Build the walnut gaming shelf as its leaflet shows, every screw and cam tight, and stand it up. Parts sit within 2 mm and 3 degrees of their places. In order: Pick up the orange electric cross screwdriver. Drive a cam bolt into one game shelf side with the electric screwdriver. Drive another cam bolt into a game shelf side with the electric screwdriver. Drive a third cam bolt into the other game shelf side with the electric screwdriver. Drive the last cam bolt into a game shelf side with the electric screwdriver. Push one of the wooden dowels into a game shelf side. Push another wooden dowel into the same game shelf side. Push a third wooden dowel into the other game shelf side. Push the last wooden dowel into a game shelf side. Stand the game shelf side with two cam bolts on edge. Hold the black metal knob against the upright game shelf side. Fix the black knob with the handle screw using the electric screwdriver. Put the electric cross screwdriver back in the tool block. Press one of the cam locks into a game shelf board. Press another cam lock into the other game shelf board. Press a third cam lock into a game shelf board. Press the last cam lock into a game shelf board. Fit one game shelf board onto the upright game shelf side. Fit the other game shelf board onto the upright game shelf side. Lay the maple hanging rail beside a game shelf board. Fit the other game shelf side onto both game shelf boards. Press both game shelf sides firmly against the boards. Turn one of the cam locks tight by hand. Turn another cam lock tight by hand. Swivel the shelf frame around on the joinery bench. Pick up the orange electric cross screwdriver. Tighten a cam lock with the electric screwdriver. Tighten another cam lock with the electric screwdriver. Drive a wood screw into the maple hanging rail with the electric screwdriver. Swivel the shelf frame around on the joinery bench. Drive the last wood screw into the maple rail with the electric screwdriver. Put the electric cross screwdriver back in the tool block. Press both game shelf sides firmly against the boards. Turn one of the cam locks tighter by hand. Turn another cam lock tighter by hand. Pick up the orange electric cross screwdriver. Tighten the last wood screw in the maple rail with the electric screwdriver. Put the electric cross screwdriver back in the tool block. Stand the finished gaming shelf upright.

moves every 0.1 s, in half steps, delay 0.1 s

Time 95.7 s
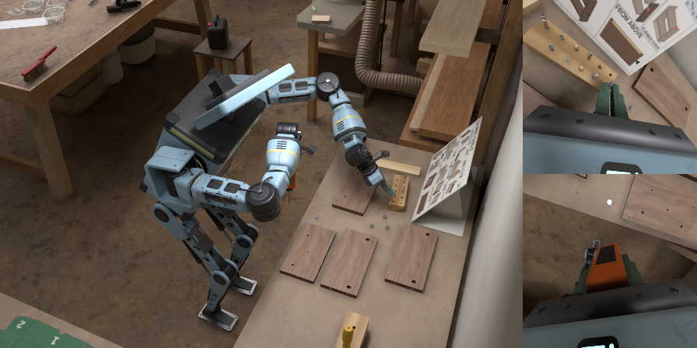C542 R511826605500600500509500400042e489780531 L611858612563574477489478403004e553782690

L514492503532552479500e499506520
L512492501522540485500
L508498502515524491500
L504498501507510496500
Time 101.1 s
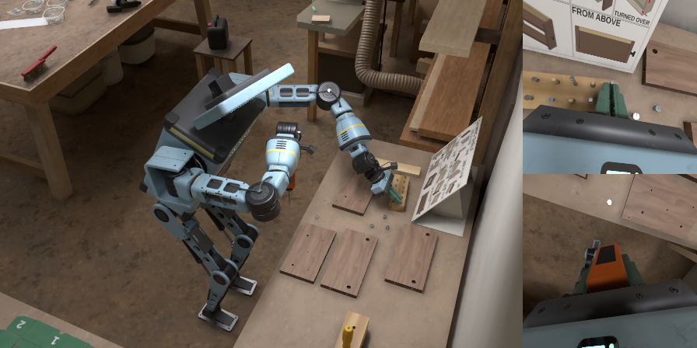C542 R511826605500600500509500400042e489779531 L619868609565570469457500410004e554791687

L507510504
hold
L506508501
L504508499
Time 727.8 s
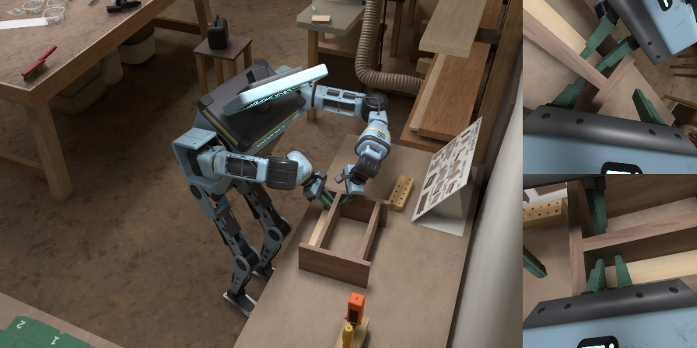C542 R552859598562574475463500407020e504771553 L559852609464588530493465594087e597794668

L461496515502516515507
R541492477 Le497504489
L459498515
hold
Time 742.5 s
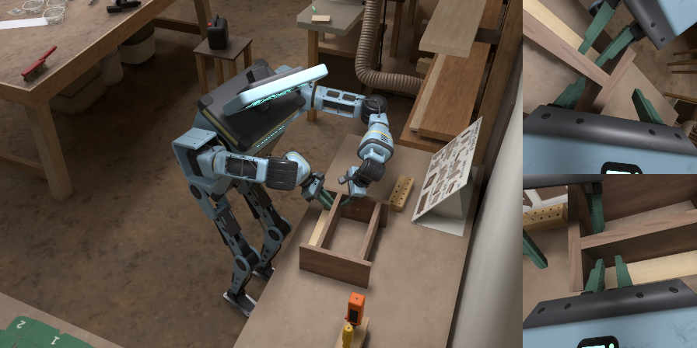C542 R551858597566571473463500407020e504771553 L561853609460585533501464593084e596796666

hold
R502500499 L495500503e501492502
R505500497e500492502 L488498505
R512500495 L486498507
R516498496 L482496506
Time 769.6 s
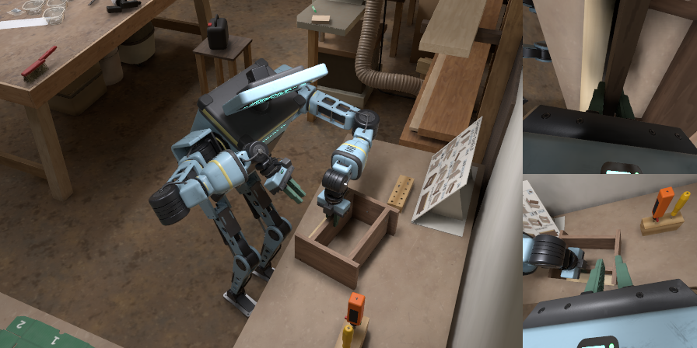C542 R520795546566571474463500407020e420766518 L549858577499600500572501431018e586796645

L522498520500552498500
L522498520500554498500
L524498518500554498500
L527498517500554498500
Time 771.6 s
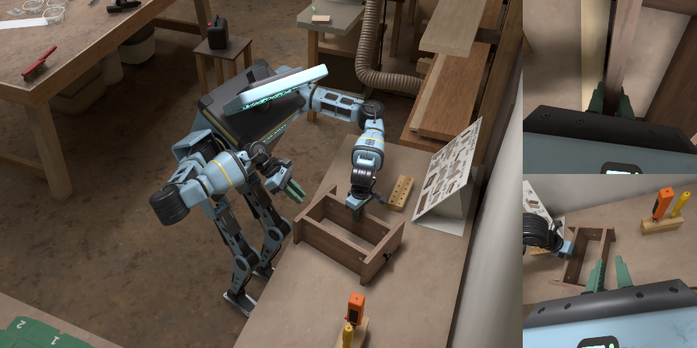C542 R520794546565571474463500407020e420766518 L572858580500600500428500431019e592794655

hold
hold
L500498502500504498519
hold
hold
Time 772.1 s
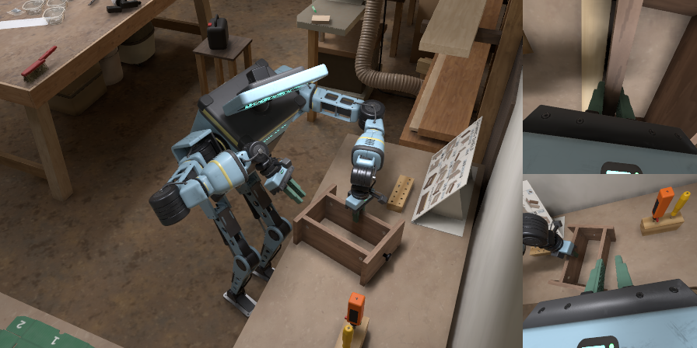C542 R520795546565571474463500407020e420766518 L572858580500600500428500431022e592794655

hold
hold
hold
hold
L500488502
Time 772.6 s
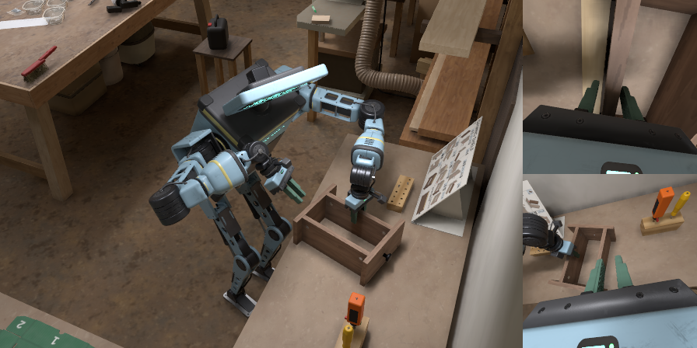C542 R520795546565571474463500407020e420766518 L572858580501600500427501432038e592794655

L500472500
L500452500
L498438500
L498436500e500462502
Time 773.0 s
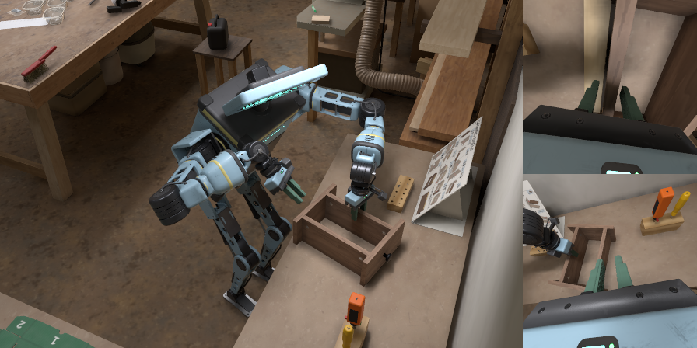C542 R520794546565571474463500407020e420766518 L572850581501600500427501432038e592789655

L498442500
L500458500
L500474500
L500488500
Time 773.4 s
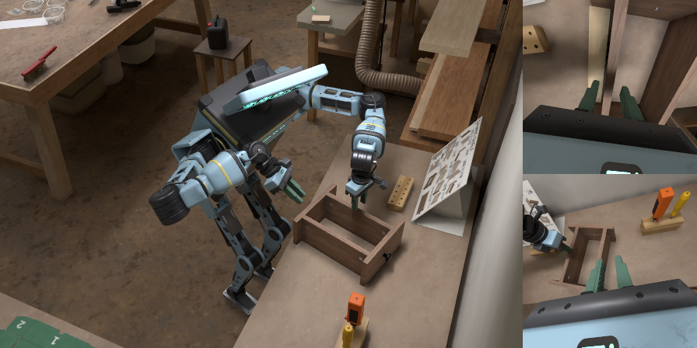C542 R520795546565571474463500407020e420766518 L572839581501600500427501432038e592784656

hold
hold
B501499501
B507495510
B517488527
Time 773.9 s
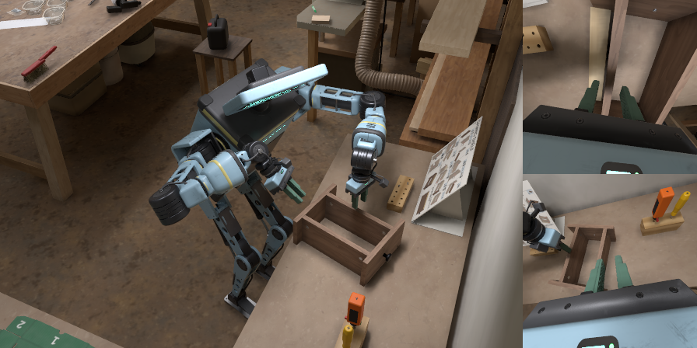C542 R520794546566571474463500407020e420766518 L572838581501600500427501432038e592784655

R503502495500500500500 B528481544
B537476555
B541474560
R502502499 B538476558
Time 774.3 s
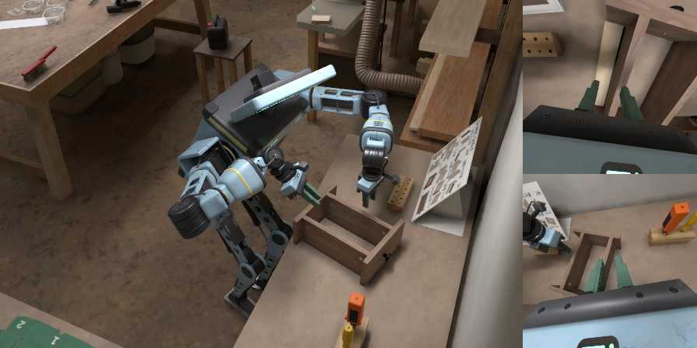C542 R536794541568571482475500403020e441766501 L584838581502600500436501423038e595784658

B531480548
B521486533
B509494515
hold
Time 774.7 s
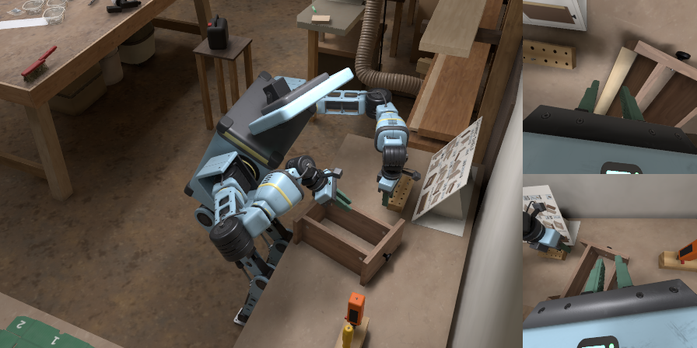C542 R559795536570571493490500401020e470766483 L600839583501600500448501415038e598784662

hold
hold
hold
hold
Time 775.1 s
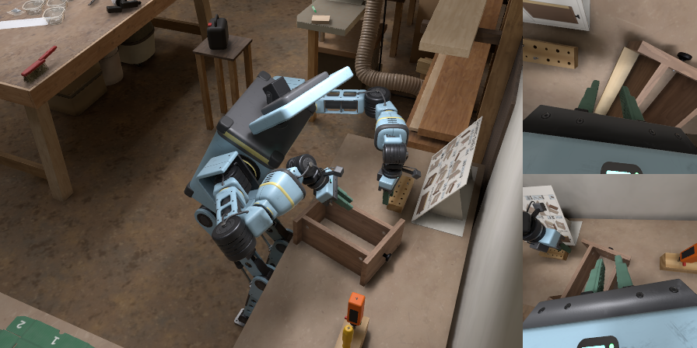C542 R557794538570571493490500401020e469766483 L599838584501600500448501415038e598784662

hold
hold
R500502494510512500540
R500506484520524503540
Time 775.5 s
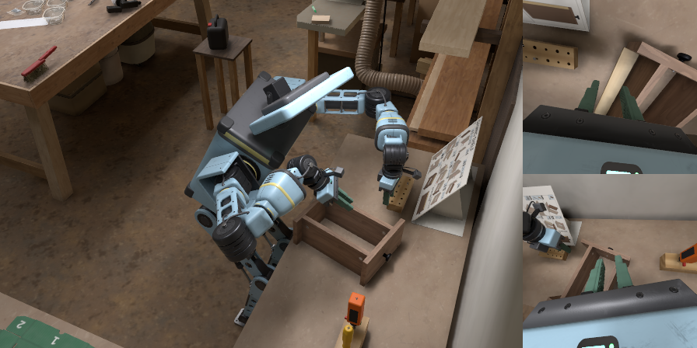C542 R558794537570571493490500401020e470766483 L599838584501600500448501415038e598784662

R500508475532538504540
R499510469540548504531
R498510467544554505500
R498510467546554505500
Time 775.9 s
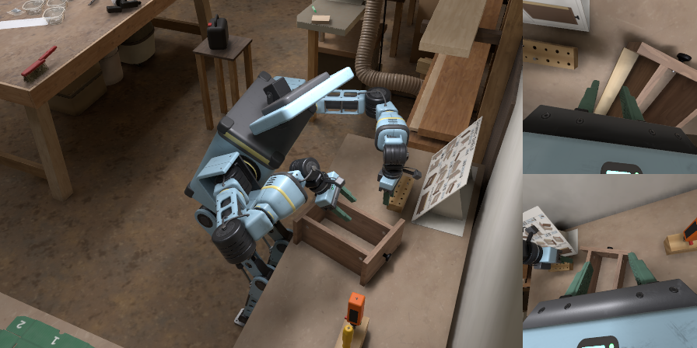C542 R558796532566574491463521409072e469767483 L599838584501600500448501415038e598784662

R500510467544554505500e490506498
R500512467544556505500e488504497
R498510467543556502500e492506500
R498510467541556502500e490510498
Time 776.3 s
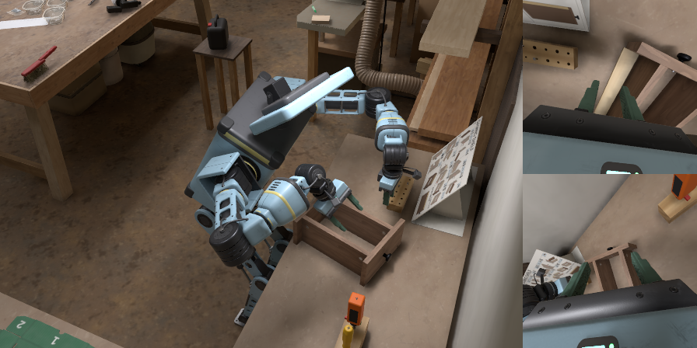C542 R558798525559580491430545444074e467769482 L599838584501600500448501415038e598784662

R500512467540558504500e496506499
R500510467540558506500
R500510467538560505500
R498510467536560505500
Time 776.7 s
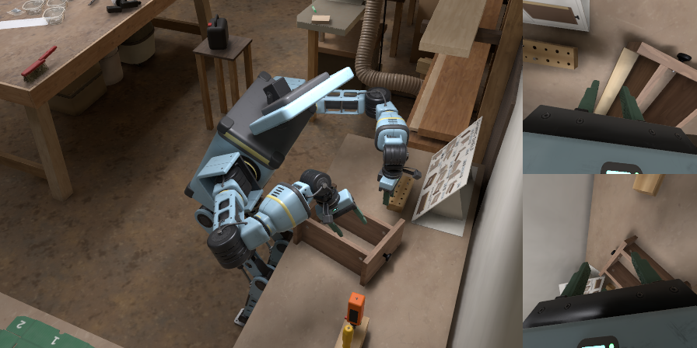C542 R557801517553585492415552495074e465771482 L599838584501600500448501415038e598784662

R498510467534560504500
R500510467533562506500
R500510467533562506500e502498500
R499510469532562504500e500494502
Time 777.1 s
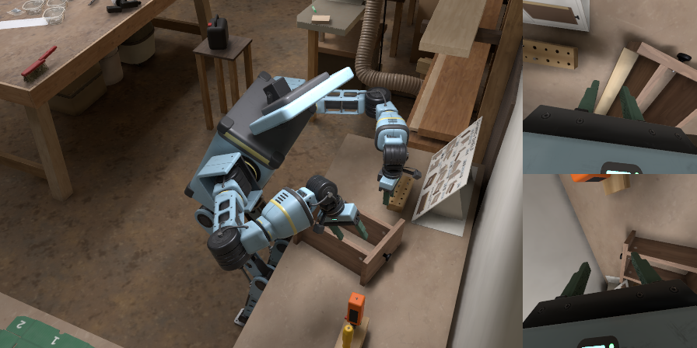C542 R557803509544590492426541553074e465772481 L599838584501600500448501415038e598783662

R500508467530564503500
R498510467528564505500
R500510467527564507500
R500510467525564506500
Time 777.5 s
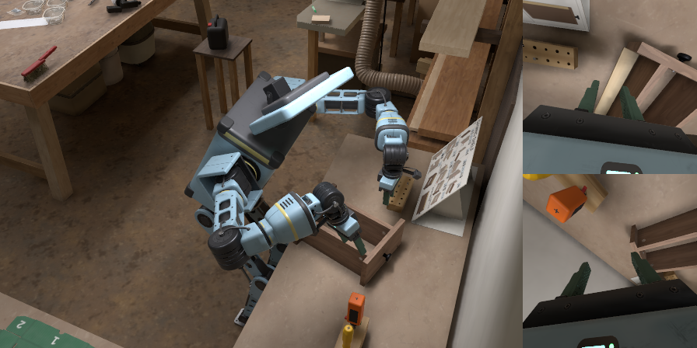C542 R557805503538592493455525586074e465772481 L599838584501600500448501415038e598784662

R499510469523566506500
R498510468523566506500
R498508468523566506500e508494502
R500508467521568507500e508492502
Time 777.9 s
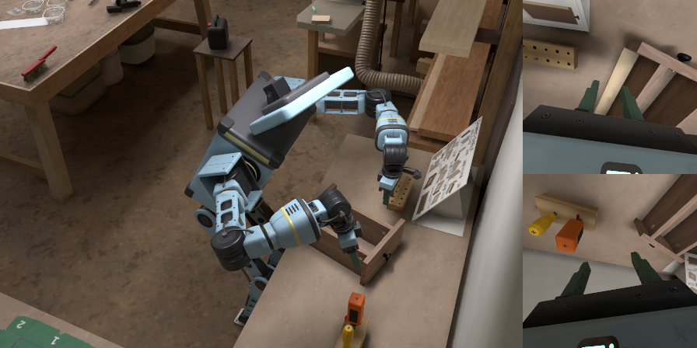C542 R557808495530595494501506600074e467773481 L599838584501600500448501415038e598783662

R500508467519568507500e512492503
R500510467517568506500
R498510467515568506500
R498510468515568506500
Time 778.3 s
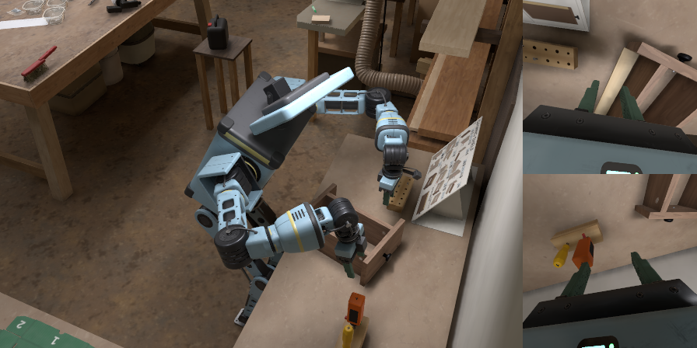C542 R556809488522597495551493586074e470772482 L599839584501600500448501415038e598784662

R499510469513568507500
R500508467513568507500
R500510467511568507500e516490504
R500510467508570508500
